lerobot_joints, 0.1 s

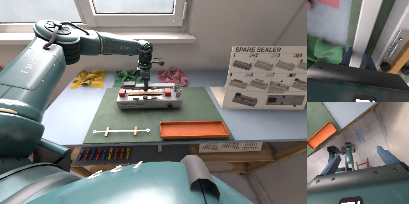R joints 143 70 -107 109 -61 115 -137, 337 -341 305, 0 1 -100, 0 -100 -1, 110. L joints 104 27 -123 65 -66 72 -40, 587 222 50, 0 0 -100, -94 -33 0, 34. Torso joints 245. Base. Head 18 45. Camera 107 25 435, 67 22 -71, 31 -95 0
{"right_j1.pos": 143.1, "right_j2.pos": 69.7, "right_j3.pos": -106.8, "right_j4.pos": 109.1, "right_j5.pos": -60.6, "right_j6.pos": 114.8, "right_j7.pos": -136.6, "right_grip.pos": 100, "left_j1.pos": 104.5, "left_j2.pos": 26.7, "left_j3.pos": -123.3, "left_j4.pos": 64.8, "left_j5.pos": -66.0, "left_j6.pos": 72.3, "left_j7.pos": -40.0, "left_grip.pos": 31, "t1.pos": 244.9, "forward.pos": 0.0, "left.pos": 0.0, "turn_left.pos": 0.0, "pan.pos": 17.9, "tilt.pos": 44.9}

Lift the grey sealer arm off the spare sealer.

{"right_j1.pos": 143.1, "right_j2.pos": 69.8, "right_j3.pos": -106.8, "right_j4.pos": 109.2, "right_j5.pos": -60.6, "right_j6.pos": 114.8, "right_j7.pos": -136.6, "right_grip.pos": 100, "left_j1.pos": 103.3, "left_j2.pos": 26.4, "left_j3.pos": -124.0, "left_j4.pos": 64.8, "left_j5.pos": -66.4, "left_j6.pos": 70.5, "left_j7.pos": -39.8, "left_grip.pos": 0, "t1.pos": 245.7, "forward.pos": -0.1, "left.pos": 0.1, "turn_left.pos": 0.0, "pan.pos": 17.9, "tilt.pos": 44.9}
